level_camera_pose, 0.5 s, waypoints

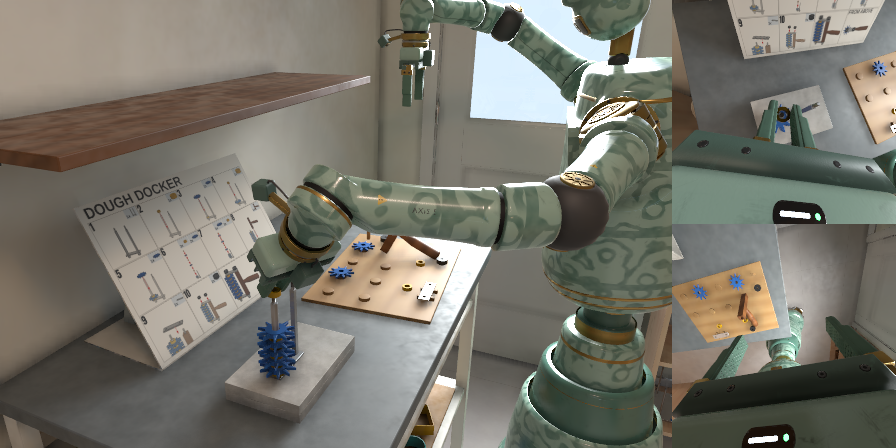R 188 191 1360, 0 100 0, 36 0 93, 110. L -94 364 701, -39 77 50, 79 0 61, 19. Base. Camera 552, 0 36 93, 100 1 0
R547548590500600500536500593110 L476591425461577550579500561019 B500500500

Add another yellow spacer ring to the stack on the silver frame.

L476594425461577550579501562011
